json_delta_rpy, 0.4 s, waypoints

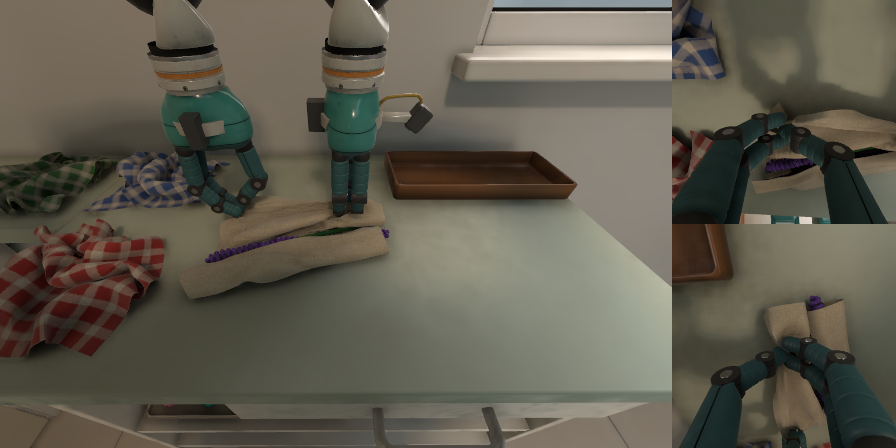R 474 -16 839, 4 0 -100, -100 1 -4, 0, tips 0 -4 142, 12 6 145, -12 6 145. L 468 136 838, 2 0 -100, 4 -100 0, 0, tips 0 3 143, 12 -6 145, -12 1 143. Base. Head 0 42. Camera 192 0 1049, 74 0 -67, 0 -100 0

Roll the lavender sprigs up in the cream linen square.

{"right": {"position": {"x": 18.6, "y": -1.3, "z": -14.4}, "rotation": {"roll": 0.0, "pitch": 1.6, "yaw": 0.0}, "thumb": {"thumb_x": 0.0, "thumb_y": 16.7, "thumb_z": -9.5}, "index": {"index_x": 0.0, "index_y": -15.4, "index_z": -7.8}, "middle": {"middle_x": 0.0, "middle_y": -16.5, "middle_z": -8.2}}, "left": {"position": {"x": 24.3, "y": 0.3, "z": -14.0}, "rotation": {"roll": 0.0, "pitch": 1.2, "yaw": 0.1}, "thumb": {"thumb_x": 0.0, "thumb_y": -18.7, "thumb_z": -11.6}, "index": {"index_x": 0.0, "index_y": 18.0, "index_z": -9.0}, "middle": {"middle_x": 0.0, "middle_y": 9.7, "middle_z": -5.4}}}
